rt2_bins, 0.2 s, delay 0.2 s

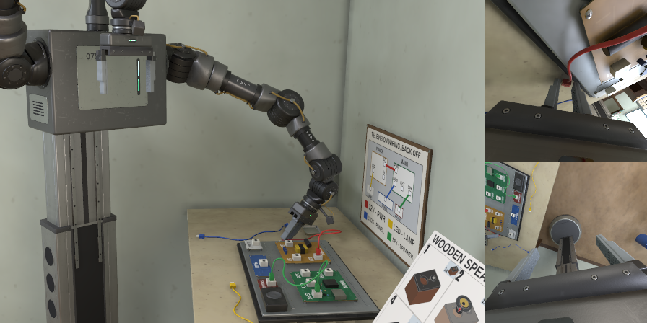R 373 -102 544, 0 0 -100, 0 -100 0, 110. L 329 522 24, -32 -46 -83, 20 -89 41, 23. Base. Camera 1452 -747 640, -71 67 -21, 68 73 2

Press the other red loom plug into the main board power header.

0 128 128 128 128 128 128 0 128 128 128 128 128 128 255 128 128 128
